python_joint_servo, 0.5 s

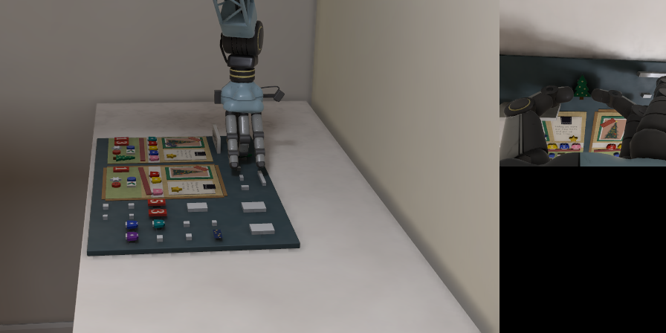R joints -2 93 40 67 111 -45 -22, 750 300 883, -1 -2 -100, -13 -99 3, 29, tips 0 -28 158, 30 124 157, 0 25 160, -30 122 159. Torso joints 905. Camera 249 -1532 1542, 26 90 -34, 96 -27 3
arm.servo_j([-0.028, 1.626, 0.692, 1.166, 1.938, -0.780, -0.375])
arm.gripper.move(0.029)
arm.move_thumb(0.000, -0.028, 0.158)
arm.move_index(0.030, 0.124, 0.157)
arm.move_middle(0.000, 0.025, 0.160)
arm.move_ring(-0.030, 0.122, 0.159)
torso.move(0.905)

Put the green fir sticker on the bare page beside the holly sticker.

arm.servo_j([-0.031, 1.637, 0.691, 1.155, 1.936, -0.777, -0.378])
arm.gripper.move(0.024)
arm.move_thumb(0.000, -0.024, 0.158)
arm.move_middle(0.000, 0.022, 0.160)
arm.move_ring(-0.030, 0.126, 0.156)
